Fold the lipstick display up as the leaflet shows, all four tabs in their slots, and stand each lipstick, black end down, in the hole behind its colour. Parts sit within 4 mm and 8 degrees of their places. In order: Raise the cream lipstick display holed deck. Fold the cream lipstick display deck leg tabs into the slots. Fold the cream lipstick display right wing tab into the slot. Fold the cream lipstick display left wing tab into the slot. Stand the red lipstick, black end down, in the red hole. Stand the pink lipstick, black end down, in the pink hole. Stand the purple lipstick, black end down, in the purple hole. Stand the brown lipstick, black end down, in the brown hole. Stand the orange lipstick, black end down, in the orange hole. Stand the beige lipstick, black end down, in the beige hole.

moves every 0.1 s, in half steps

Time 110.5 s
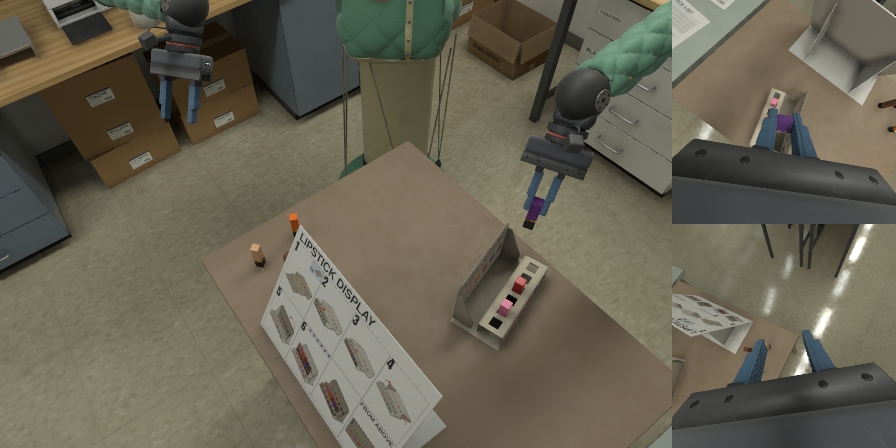C554 R408675443480577439405500532050e337659569 L580703394469579447414500551019e692645506

L532604497500510498500e505538493
L522606500500510498500e499538486
L512604503500510500500e494536482
L508604503500510500500e490538477
L506600503498510500500e488538475
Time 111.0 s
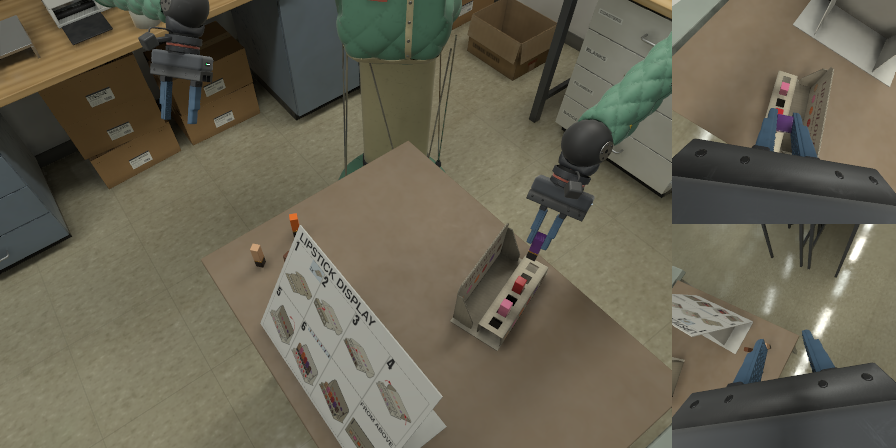C554 R408675443480577439405500532050e337659569 L586731393465580451419500558019e694654505

L504586502498510500500e486528475
L502570504
L500548504500504500500
L500526504
L500508502500502500500
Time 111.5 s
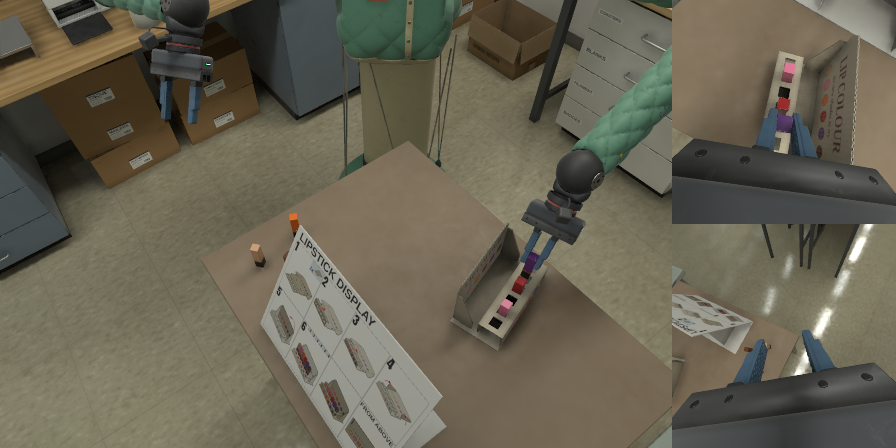C554 R408675443480577439405500532050e337659569 L586747393462579452422500563019e693660503

L500496502
hold
hold
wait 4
L498498502
hold
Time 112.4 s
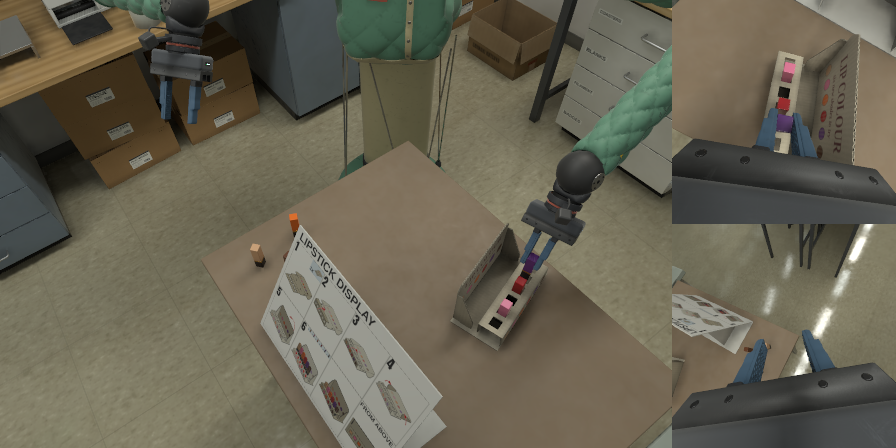C554 R408675443480577439405500532050e337659569 L586747393462579452422500563019e693660502

hold
hold
L502498502
L502502500
L502506498
L500508500
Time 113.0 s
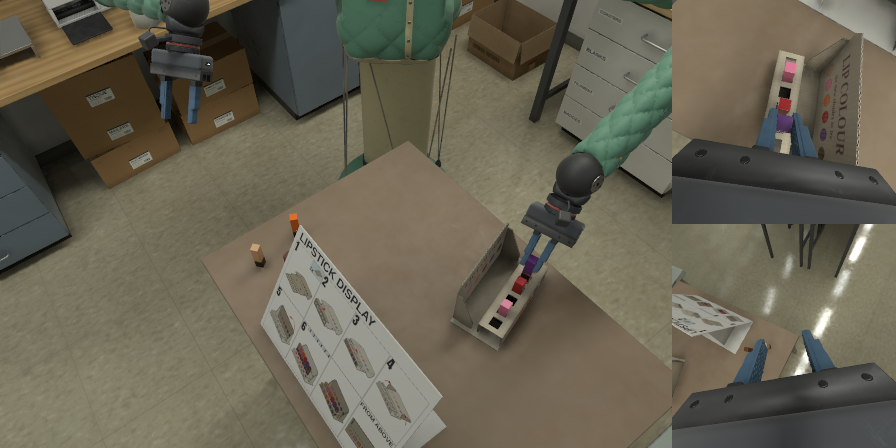C554 R408675443480577439405500532050e337659569 L586749392462579452422500563019e692660502

L500508502
L500508502
L500508502
L500508502
L500508504
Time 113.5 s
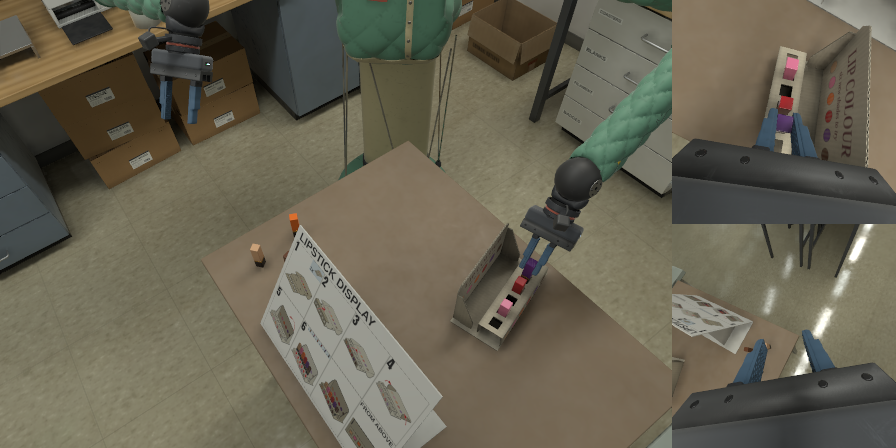C554 R408675443480577439405500532050e337659569 L586752392462579452422500563019e692661501

L500510502
L500510502
L500510502
L500508504
L500508504
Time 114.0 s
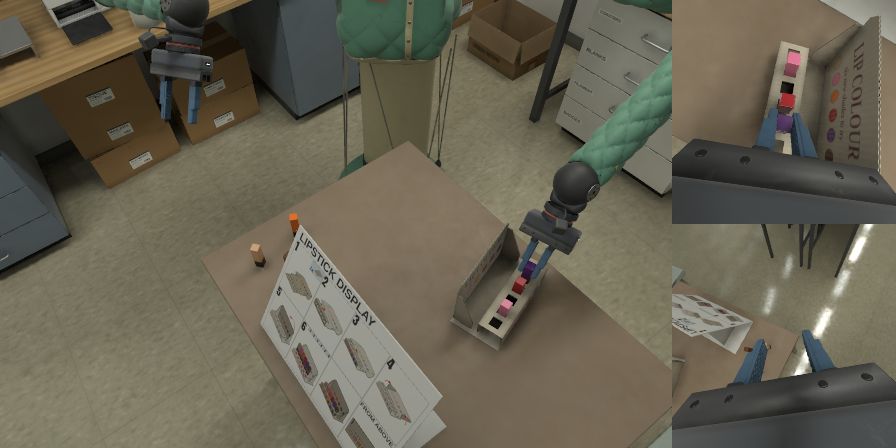C554 R408675443480577439405500532050e337659569 L586755392462579452422500563019e691663501

L500508502
L500510502
L500508502
L500508502
L500510502e484500481
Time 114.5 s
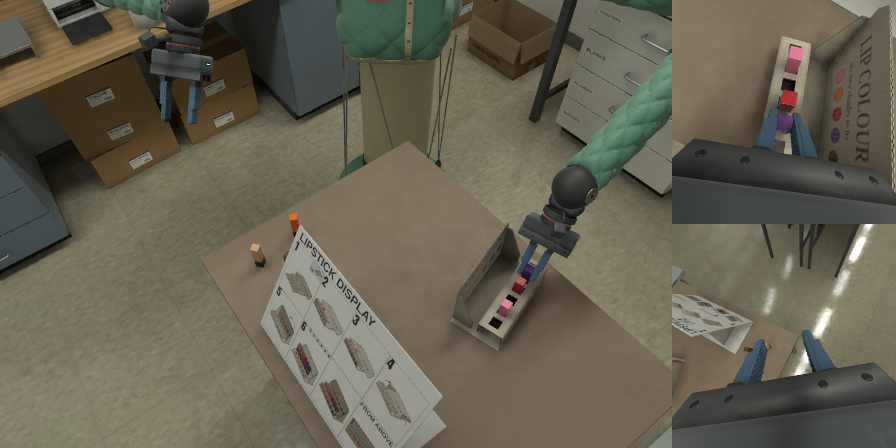C554 R408675443480577439405500532050e337659569 L586758392462579452422500563019e691664500

L500510502
L500506502
L500504504
hold
hold
L500500502500500500523
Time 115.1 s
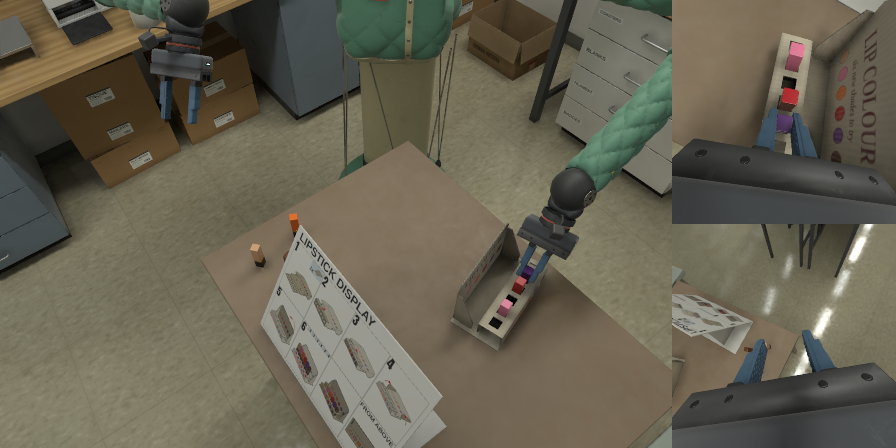C554 R408675443480577439405500532050e337659569 L586759392462579452422501563019e690664499

hold
hold
L500498502
hold
L507474513
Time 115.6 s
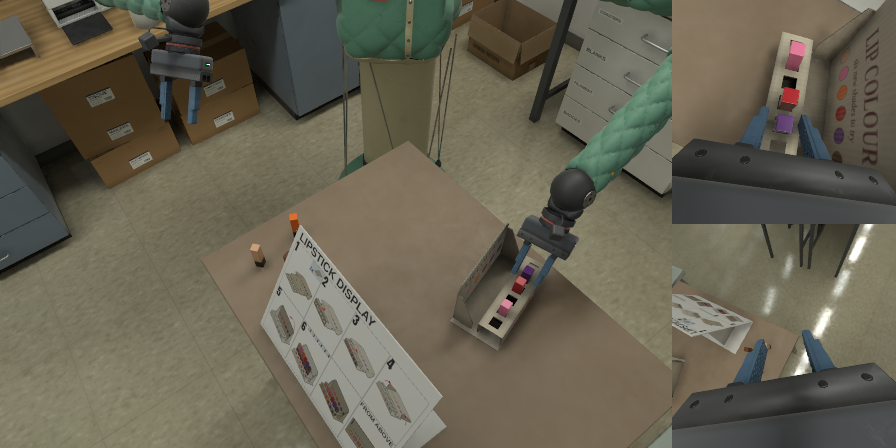C554 R408675443480577439405500532050e337659569 L586760392462579452422501563042e690664499

L519444526500500500508
L513414527
L498396516500498502500e508468515
L473388509e492462497
L457392508500498500500e483462486
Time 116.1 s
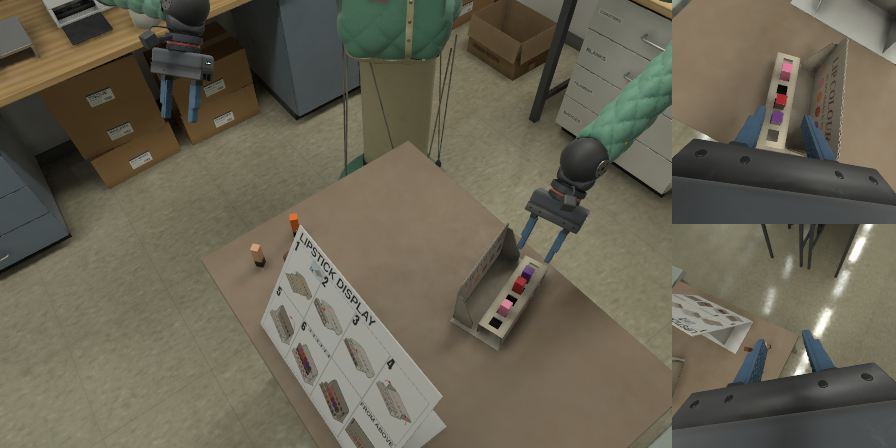C554 R408675443480577439405500532050e337659569 L587739396462579452422500562050e695658506

L433412513e469462469
L415434516e455464454
L397462520500498500500e442470439
L392490523e433478432
L388512523500498500500
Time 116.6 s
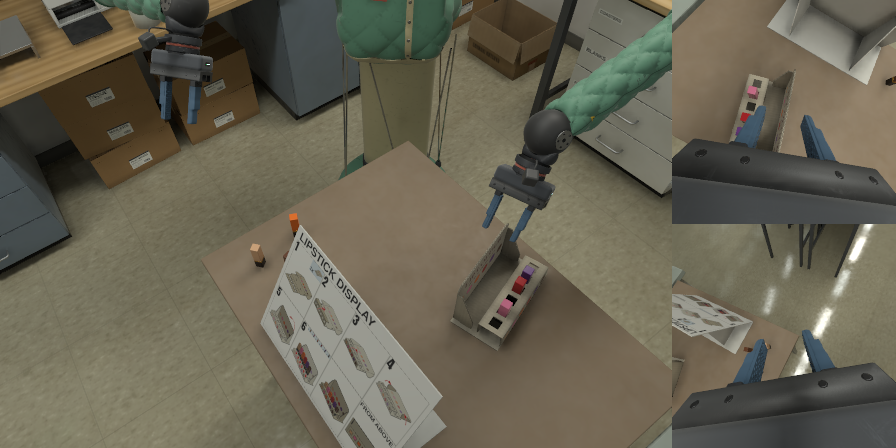C554 R408675443480577439405500532050e337659569 L564726400463579451421500561050e686649497

L390522523
L394526522500498500500
L392526523e412504426
L392528523e411508428
L394526522e405512431
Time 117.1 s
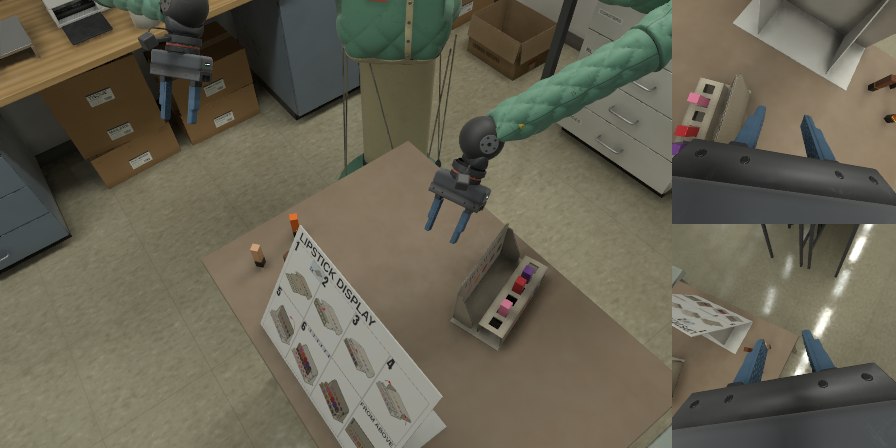C554 R408675443480577439405500532050e337659569 L536733405464579451420500560050e666649480

L392528523500498502500e401514433
L393526520e399520437
L392528523498498500500e398526440
L394526522498498500500e392524444
L392526523e390526448
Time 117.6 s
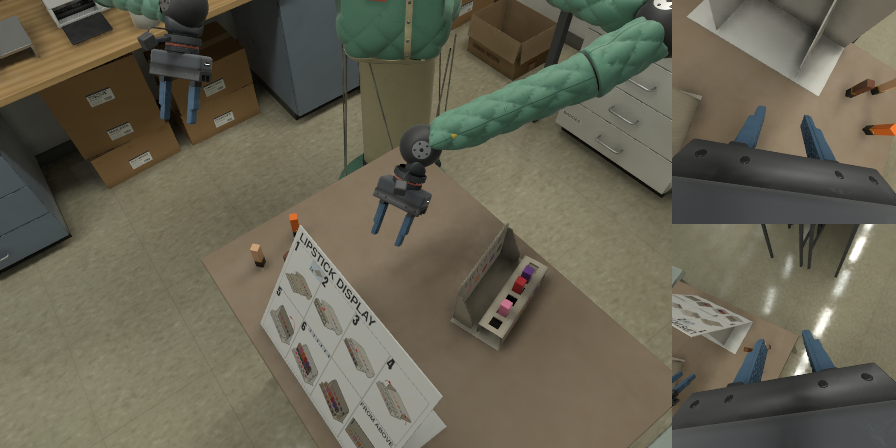C554 R407675443480577439405500532050e337659569 L507740409464579450419501559050e643652465

L393524520500498500500
L393524520
L391522519500498502500
L391522517500498502500
L393520514
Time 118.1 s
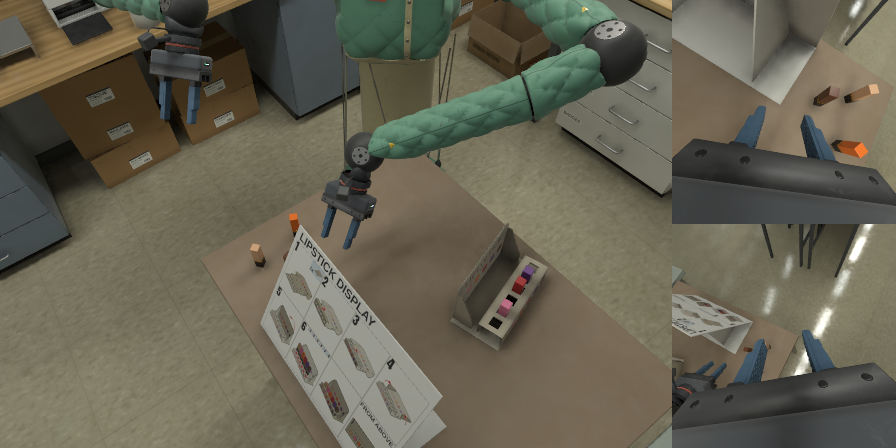C554 R407675443480577439405500532050e337659569 L479748413465579450418500557050e616659455

L397516512498498500500
L404514509e394520486
L422510508
L444504505
L470500505
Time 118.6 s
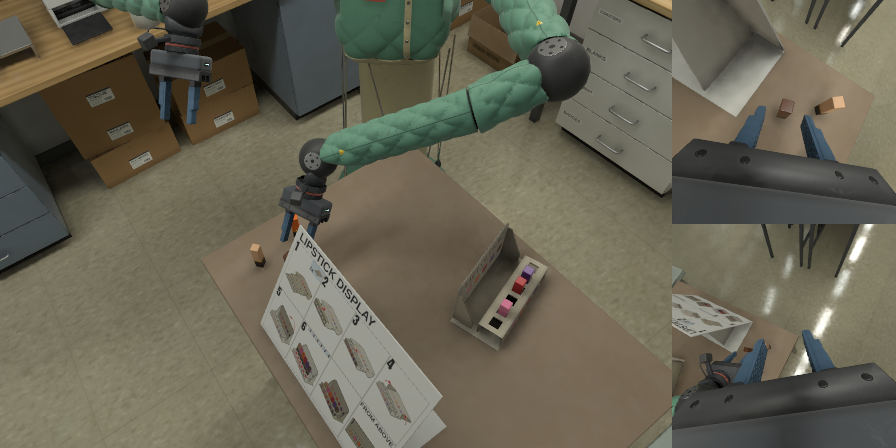C554 R407675443480577439405500532050e337659569 L456752415466579449417501556050e593663452

hold
hold
hold
hold
L499510490500506500500
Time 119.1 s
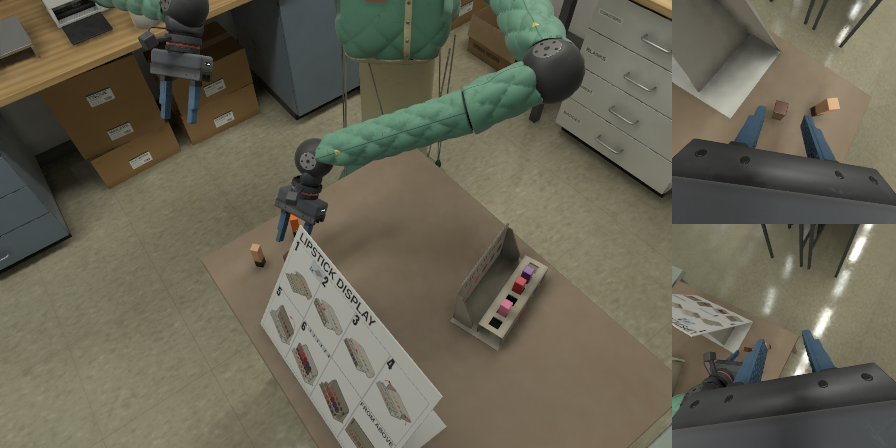C554 R408675443480577439405500532050e337659569 L454752415466579449417500556050e592663451

L498524480500512500500
L497532474500512500500
L494528480
L492522485
L493514491
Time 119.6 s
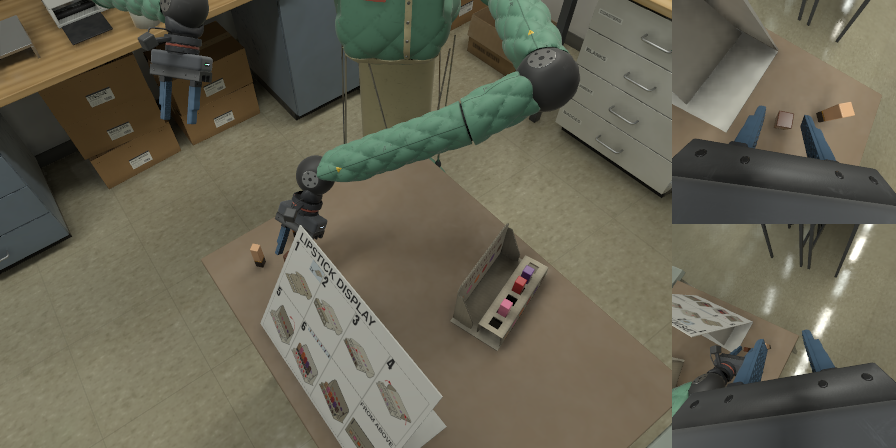C554 R408675443480577439405500532050e337659569 L452759410462579452421500562050e590668451

hold
L500500502
hold
L502498502500502500460
L502496502500502500460
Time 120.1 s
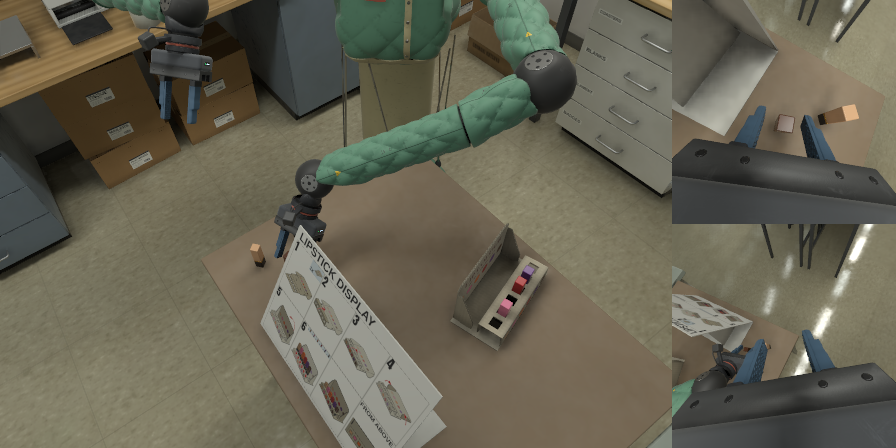C554 R408675443480577439405500532050e337659569 L452760409462579452422501562050e589669451

L502496502500500500460
L502496504500500502460
L502496504500500502473
hold
L502498502
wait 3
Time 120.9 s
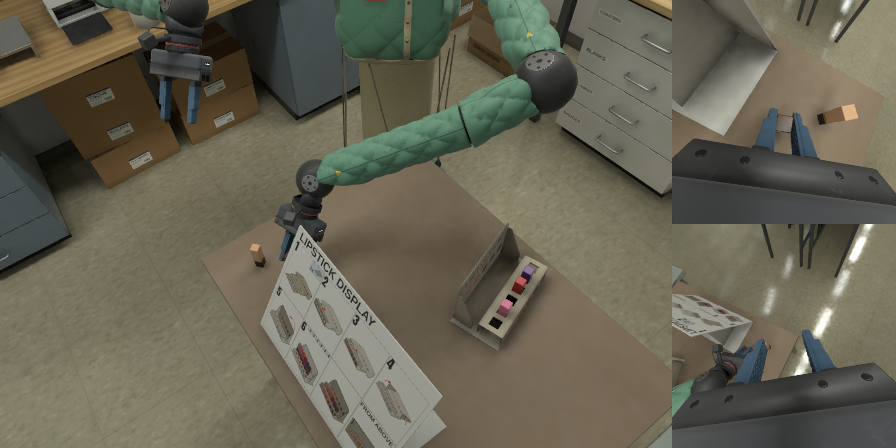C554 R408675443480577439405500532050e337659569 L452760409462579452422500562019e590669451

hold
hold
L502462502
L504424504
L506392503
L513386507
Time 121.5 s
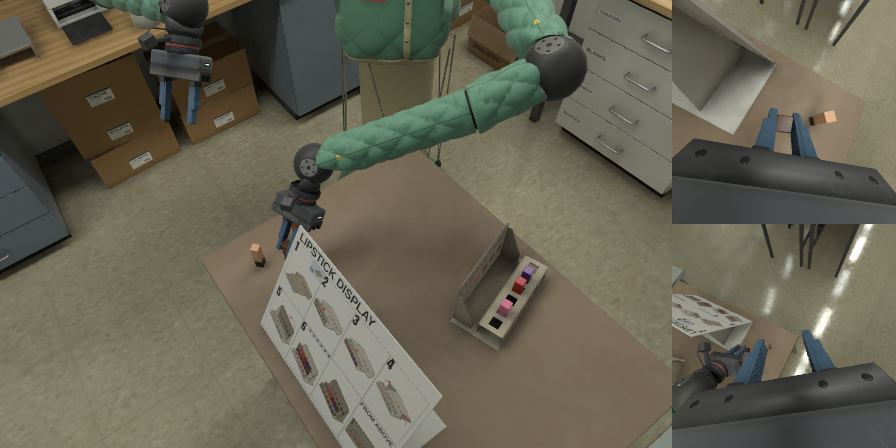C554 R408675443480577439405500532050e337659569 L452745409462579452422500562019e592661452

L515384511e511434509
L519386512
L526390516
L532390519
L537392527
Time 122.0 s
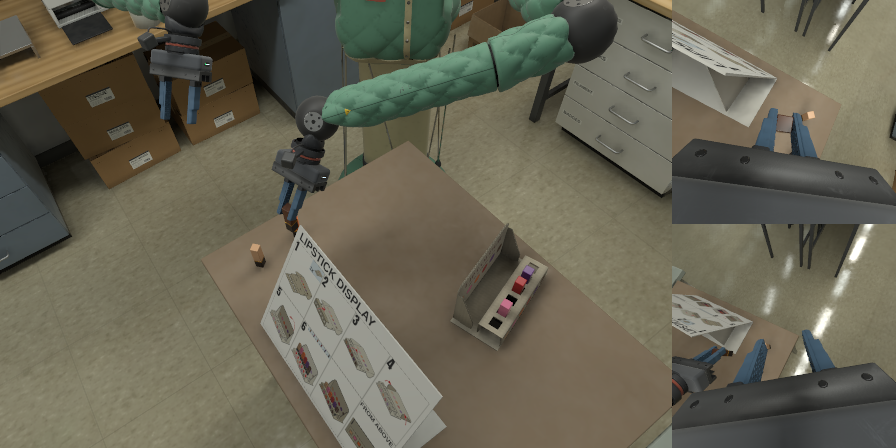C554 R407675443480577439405500532050e337659569 L458717413462579452422500562019e601643455

L547398532e538446518
L556406539
L565414546
L574428553
L580440559
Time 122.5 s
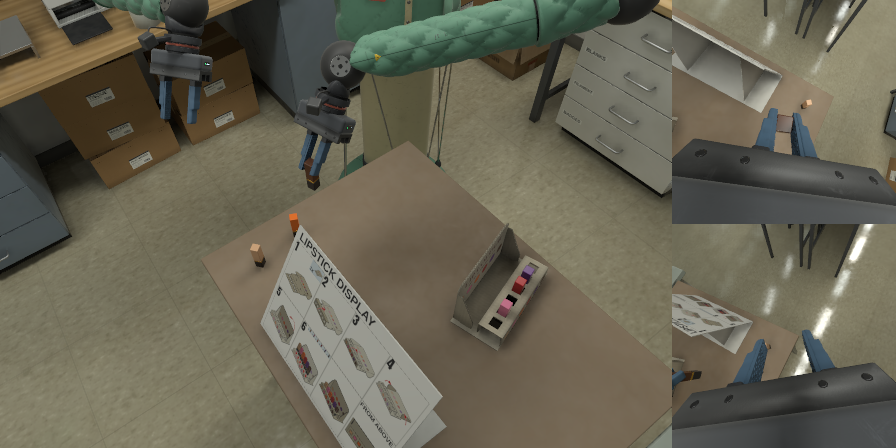C554 R408675443480577439405500532050e337659569 L474695424461579452422500562019e617630462

L586456562e575480529
L591470564e580484532
L595480565
L599488563
L602492556
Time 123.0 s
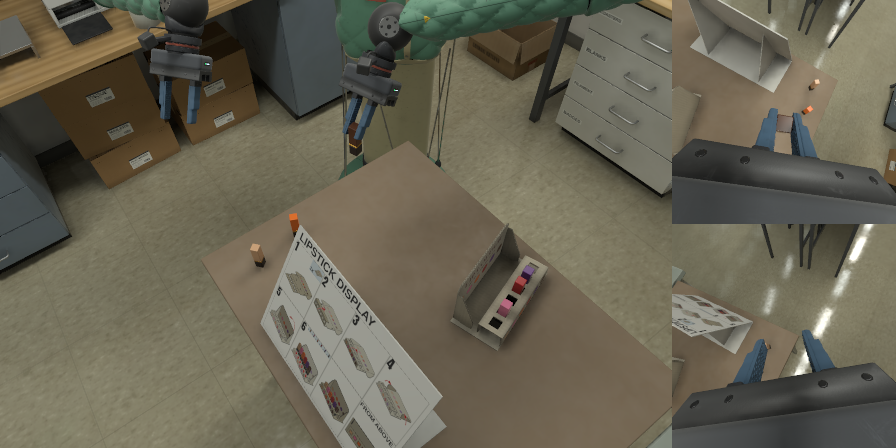C554 R408675443480577439405500532050e337659569 L497689441461579452422500562019e641625472

L603494548e591508543
L610492537
L613492527
L616492511
L616492495500500498500
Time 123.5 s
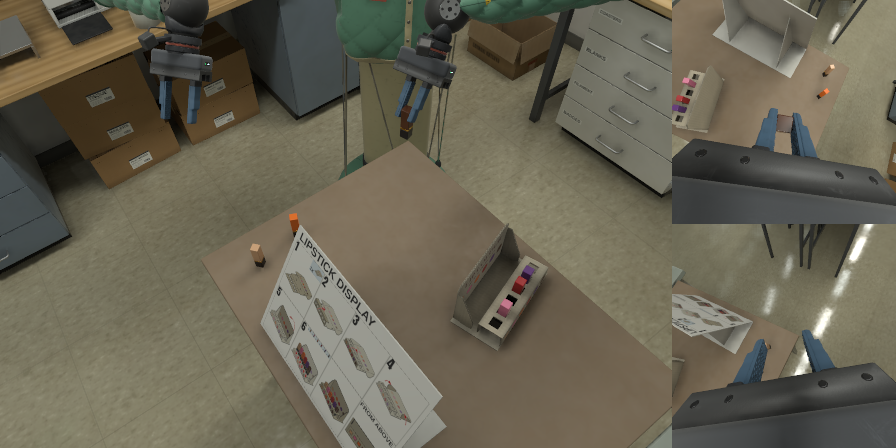C554 R408675443480577439405500532050e337659569 L525687447461579452422500562019e668630487

L611492479e593534565
L609490465e583536564
L602488454500500500500e572540559
L599490442e559542550
L592492433e546536542
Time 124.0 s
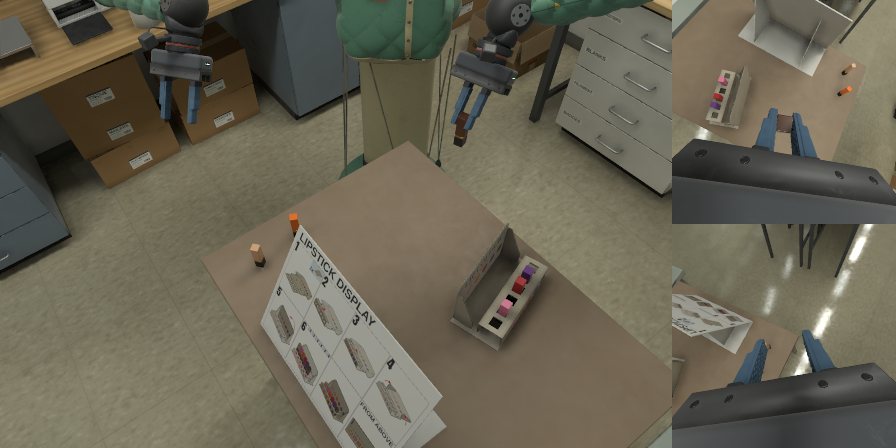C554 R408675443480577439405500532050e337659569 L551685436461579452422500563019e690640505

L587494427e533530531
L583500426e526530524
L583508424e522530518
L577524428e515530511
L574540433e511532505
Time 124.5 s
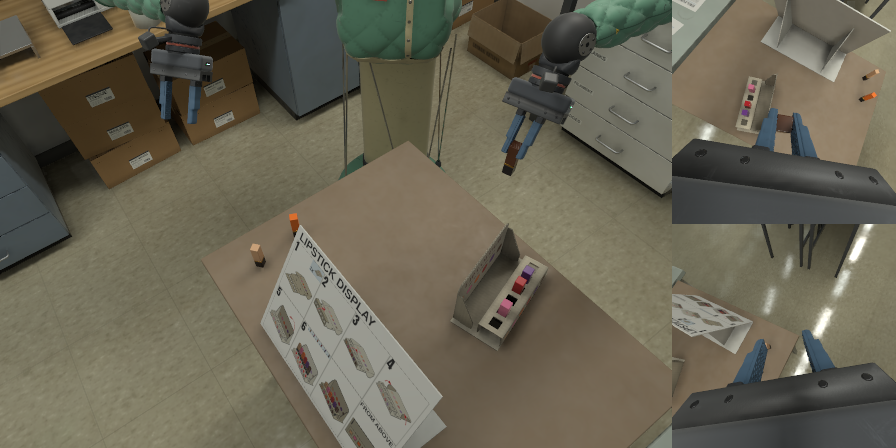C554 R408675443480577439405500532050e337659569 L572689417462579452422500563019e698648513

L568558437e508532501
L561572444e504534496
L552584455e501530494
L545594463e499532490
L533598471e497530486
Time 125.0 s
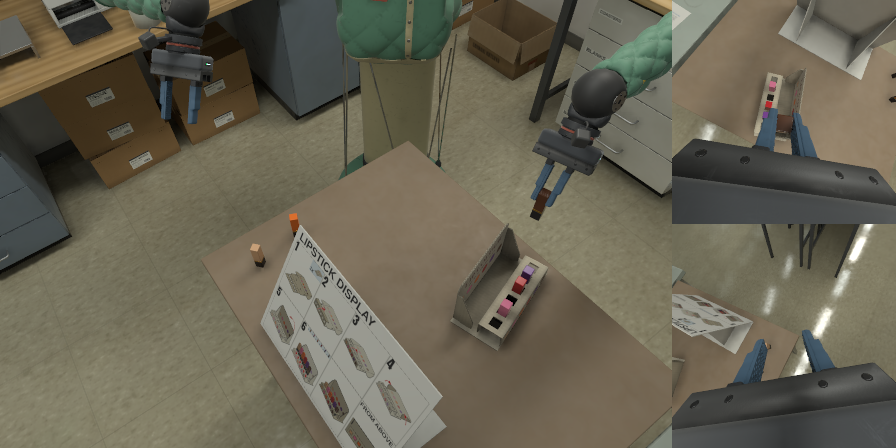C554 R408675443480577439405500532050e337659569 L586710404462579452422500563019e701656515

L526606479e492532481
L521606486e488530477
L515606490e490530479
L511602493e488528477
L508588497e486524475
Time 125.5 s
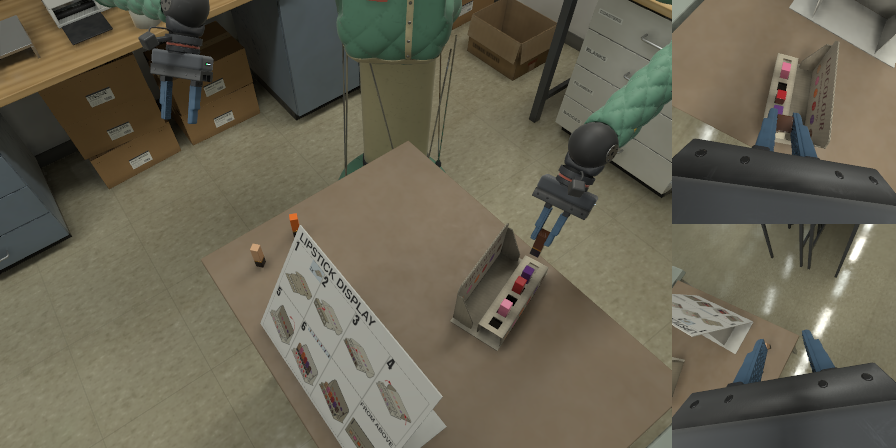C554 R408675443480577439405500532050e337659569 L591738400462579452422500563019e700664513

L504570500
L502550502
L500526502
hold
L500496502
hold
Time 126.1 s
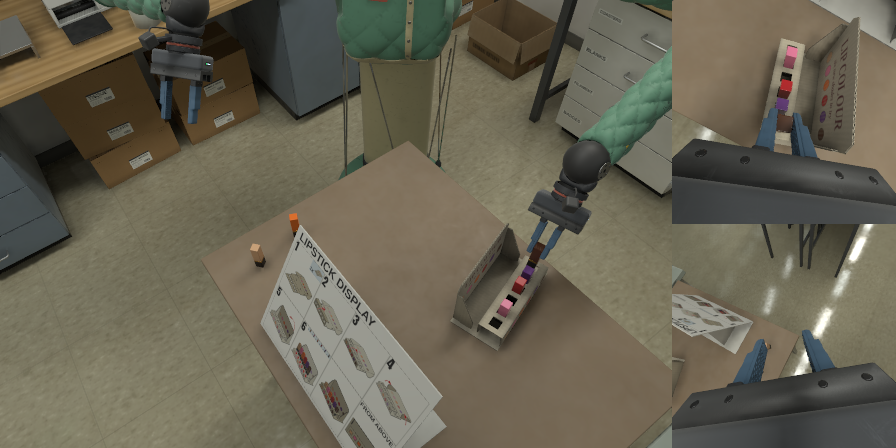C554 R408675443480577439405500532050e337659569 L591747400462579452422500563019e699667511

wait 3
L500498502
L502502498
L504506496
L504508498
L500508502
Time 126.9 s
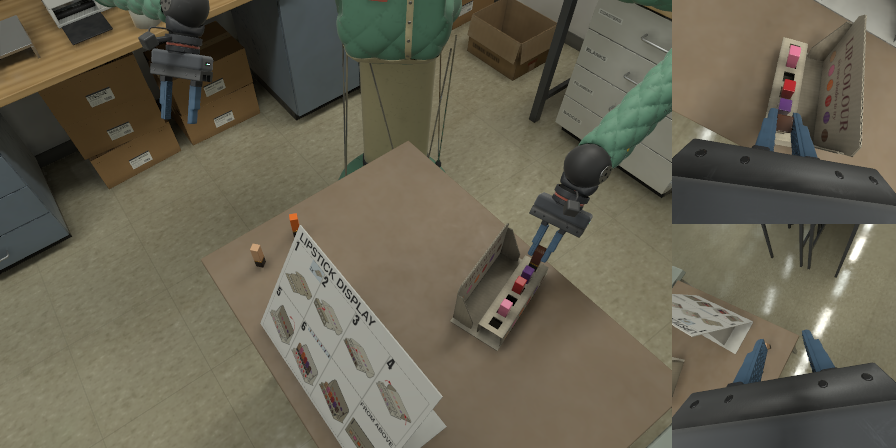C554 R408675443480577439405500532050e337659569 L592749399462579452422500563019e699668510

L500508502
L500508502
L500508502
L498508504
L500508502
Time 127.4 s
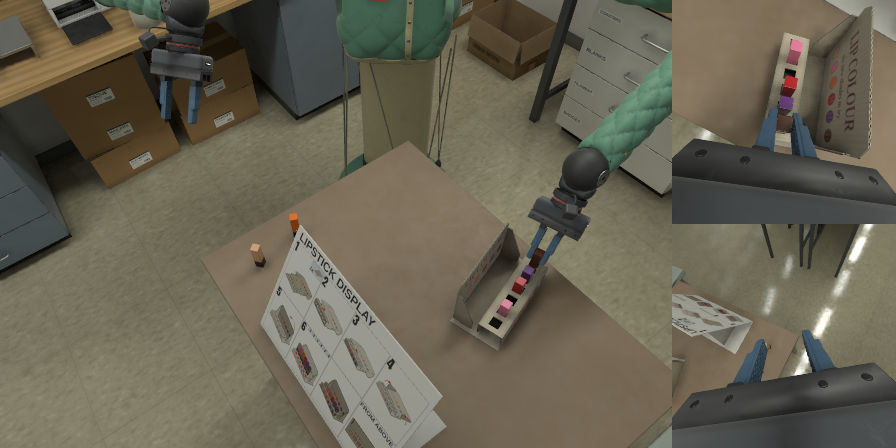C554 R408675443480577439405500532050e337659569 L592752399462579452422500563019e699669510

L500508502
L500510502
L498510504
L500510502
L500508502
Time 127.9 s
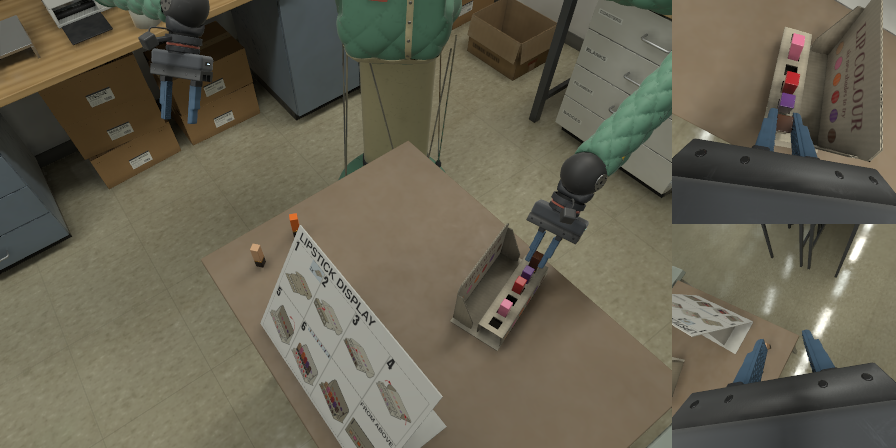C554 R408675443480577439405500532050e337659569 L592755399462579452422500563019e698670509

L500508502
L500508502
L500508502
L500508502
L498508502
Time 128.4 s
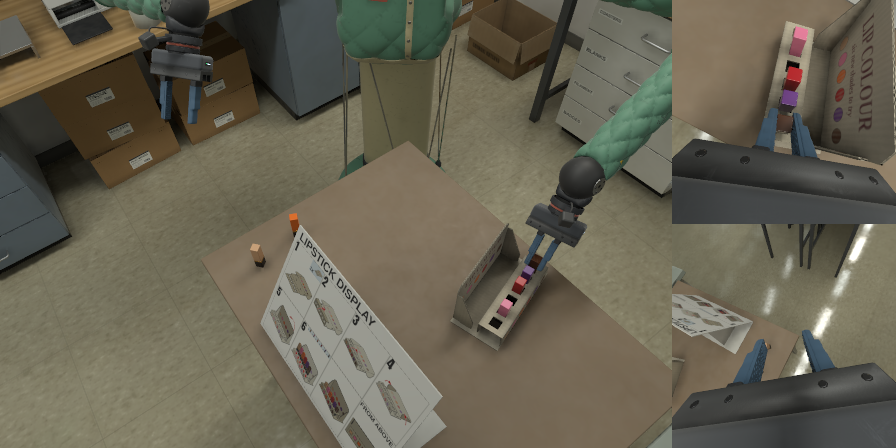C554 R408675443480577439405500532050e337659569 L592758398462579452422500563019e698671508

L498510502
L500506502
hold
L500496502
hold
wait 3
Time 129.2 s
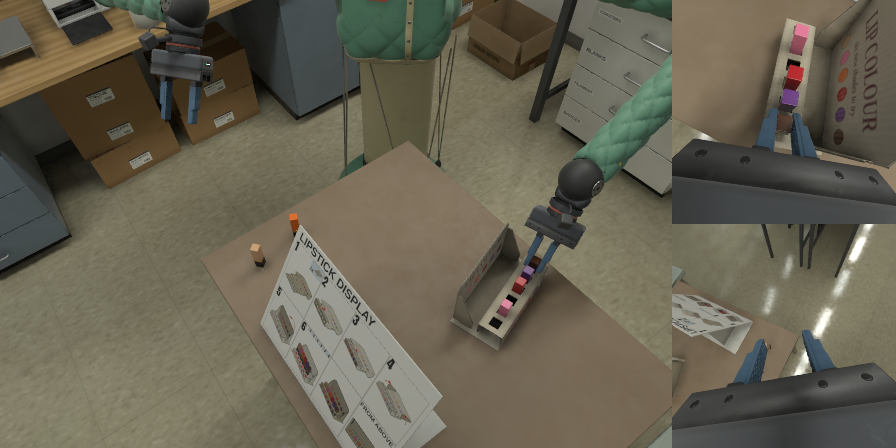C554 R408675443480577439405500532050e337659569 L592759398462579452422500563019e698671508

hold
L500498504500500500523
hold
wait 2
L500496502
hold
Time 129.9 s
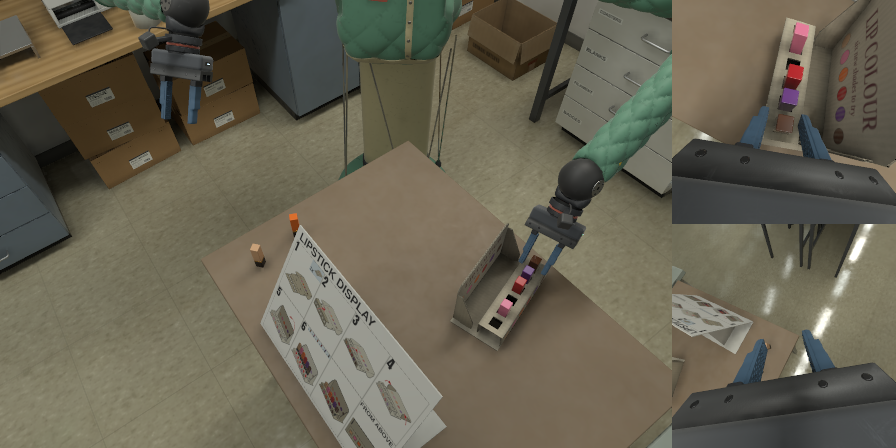C554 R408675443480577439405500532050e337659569 L592760399462579452422500563042e698671508

L505486508
L514460521
L517428527500498500508
L504402522500492500500
L483394514500488500500e498468500
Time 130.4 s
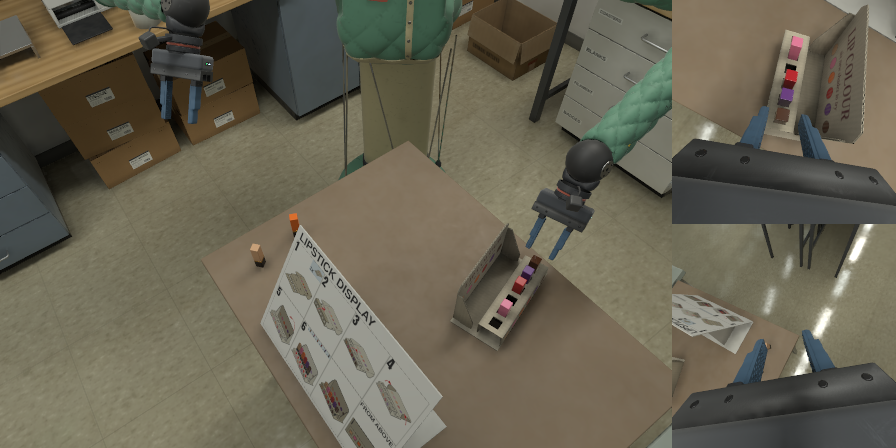C554 R408675443480577439405500532050e337659569 L594747402463579451421500561050e702669514

L461396514500486500500
L444406520500486500500
L426420527500484500500
L413440535500484500500
L403462540502486500500
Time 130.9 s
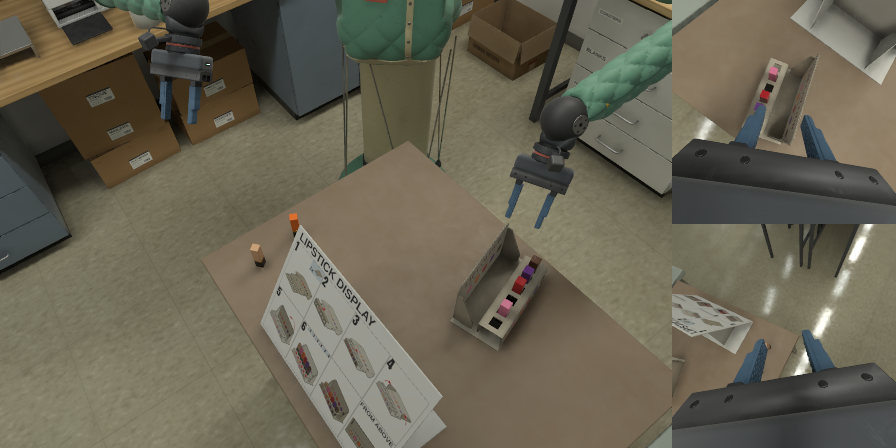C554 R408675443480577439405500532050e337660569 L579725408470579447413500549050e698661509

L397478540500486500500e436474424
L395494540500486500500e428474419
L397504540500486500500
L396512542500486500500
L399512540500484500500
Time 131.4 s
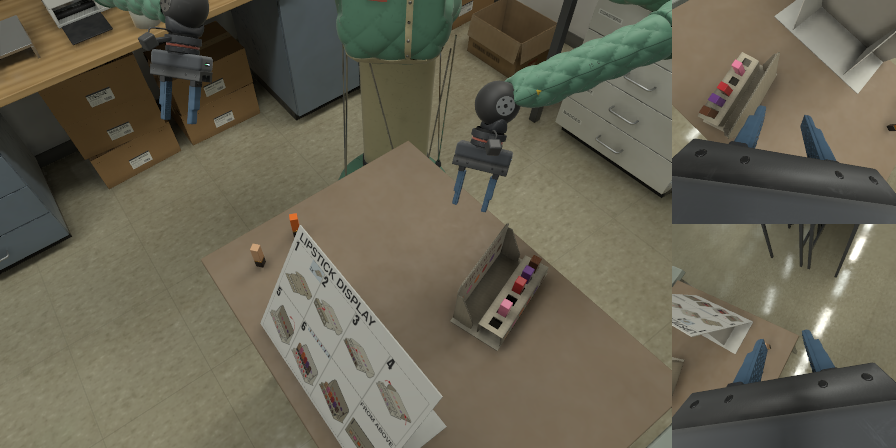C554 R408676443480577439405500532050e337659569 L552724417477579443407500538050e682656491

L396512542500484500500
L398512542500486500500e398496420
L398510542500486500500e390496422
L400512542500486500500e384498427
L400514542500486500500e379504431
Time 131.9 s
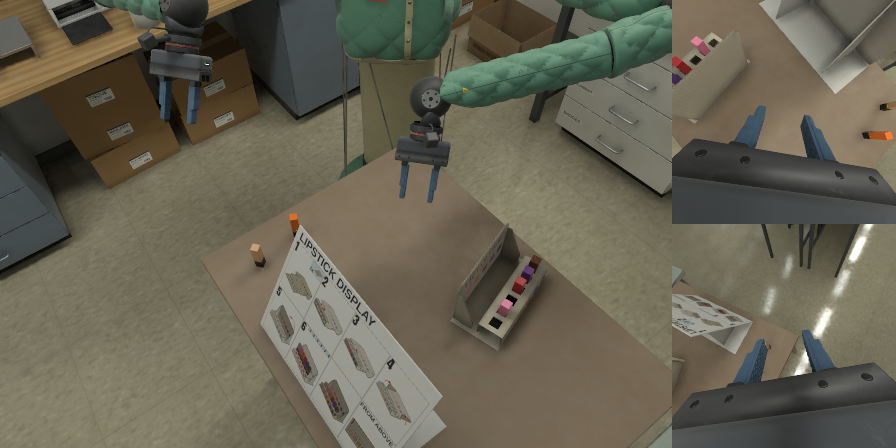C554 R407675443480577439405500532050e337659569 L525728427485579441403500525050e656655471

L398512542500486500500
L399512540500484500500
L400512542500484500500
L400512542500486500500
L400512542500486502500e366516463
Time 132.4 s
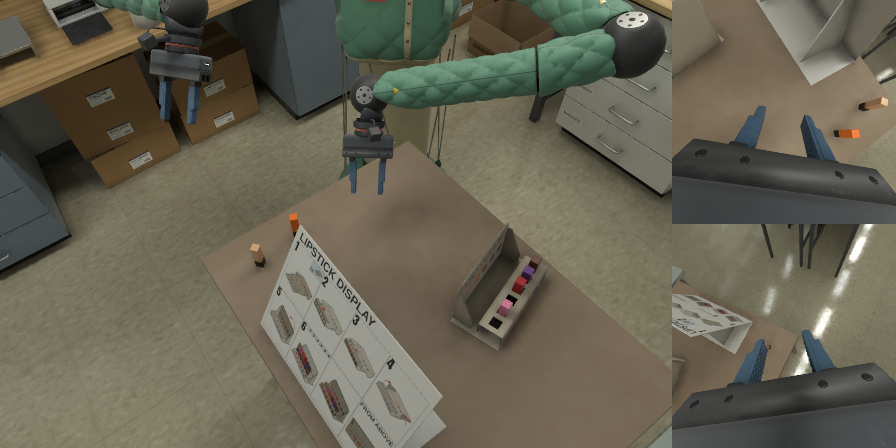C554 R407675443480577439405500532050e337659569 L498732437493579440401501512050e624657457

L398512542500486502500e363514471
L399514540500486500500
L399518538500486500500
L401520532500486500500
L400534528500486500500
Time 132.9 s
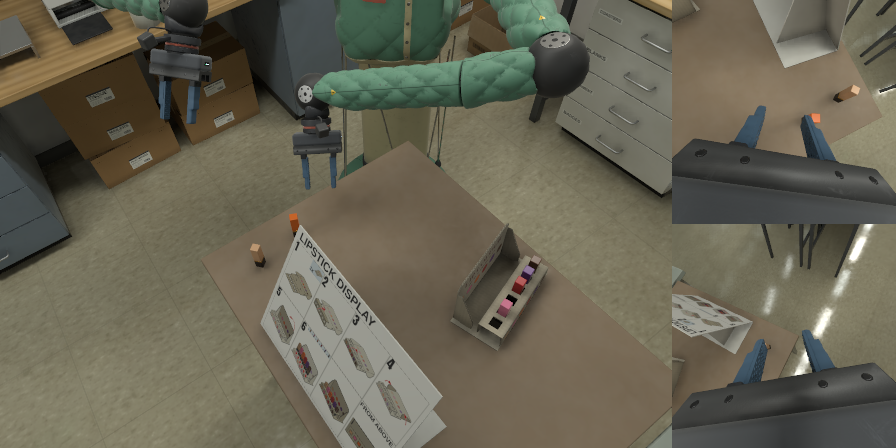C554 R407675443480577439405500532050e338659569 L471737446501580439400500499050e590661452

L409544515500486500500
L424554499500486502500
L446556487500488502500
L474544480500492502500
L492530485500496500500
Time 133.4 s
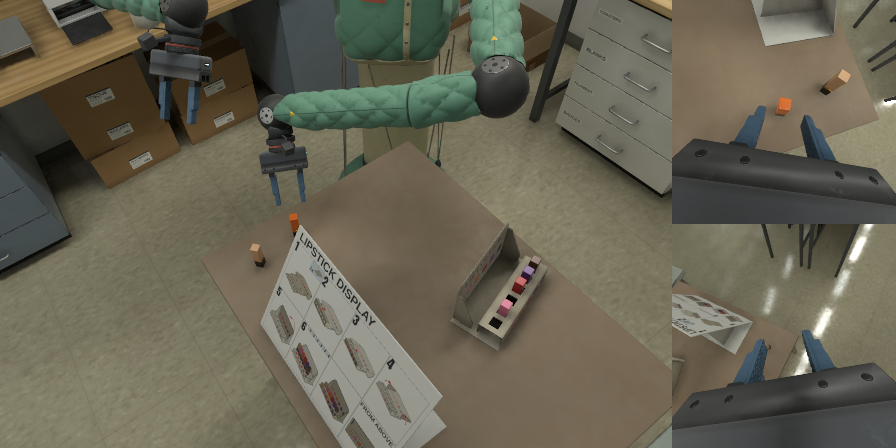C554 R407676443480577439405500532050e338659568 L454750445508580441401500488050e569672452

L501512490
L502502500
hold
hold
hold
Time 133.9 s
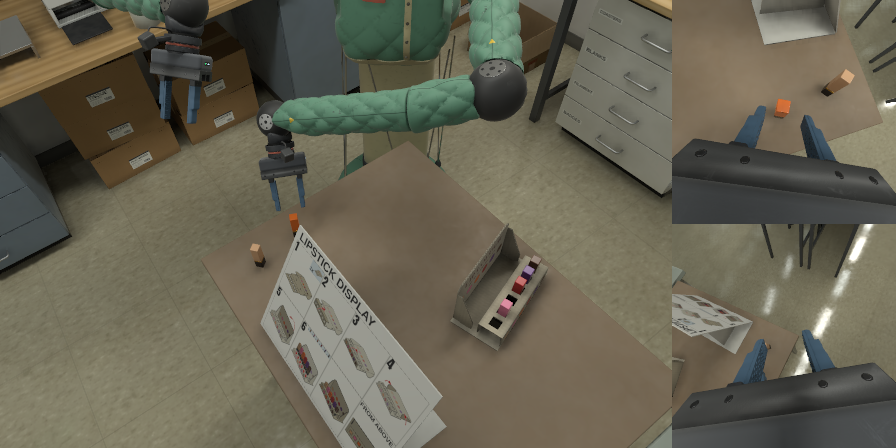C554 R407675443480577439405500532050e338659568 L453752444508580440401501487050e568673452

hold
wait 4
L504496502
hold
hold
hold
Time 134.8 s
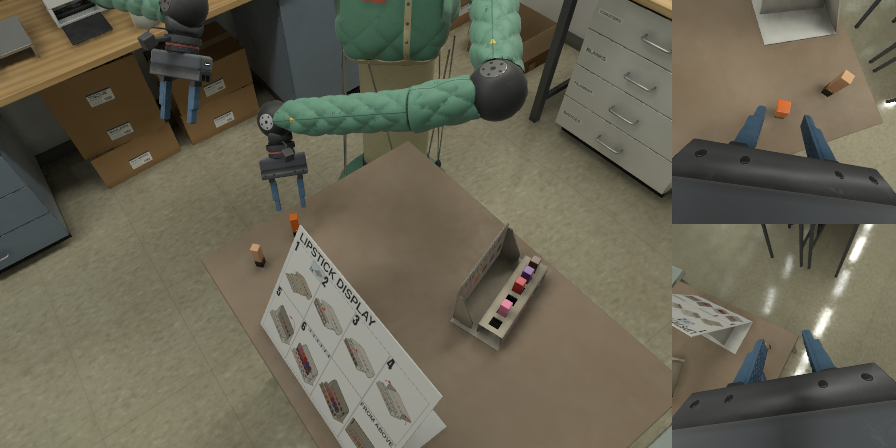C554 R408675443480577439405500532050e338659568 L454752444508580440401501487050e568673452

L507514485500496502500e494512501
L511532469
L513538465
L510532475
L505514487
